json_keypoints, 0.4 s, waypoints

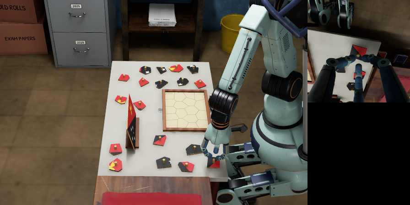R 254 240 53, 1 0 -100, 34 94 0, 18, tips 0 -17 147, 15 9 147, -14 8 147. Base. Camera 486 1253 1178, -1 -75 -66, -100 0 1
{"arm": {"points": [253.0, 240.1, 172.8, 247.2, 222.4, 52.8, 260.2, 257.9, 52.9], "thumb": [0.0, -17.3, 146.5], "index": [14.5, 8.7, 146.7], "middle": [-14.4, 8.1, 146.6]}, "base": [0.0, 0.0, 0.000]}

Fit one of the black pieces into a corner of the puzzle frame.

{"arm": {"points": [252.6, 237.2, 142.2, 247.0, 219.5, 22.1, 259.6, 255.0, 22.2], "thumb": [0.0, -17.2, 146.5], "index": [14.4, 8.9, 146.4], "middle": [-14.4, 8.0, 146.4]}, "base": [-0.2, 0.2, 0.000]}
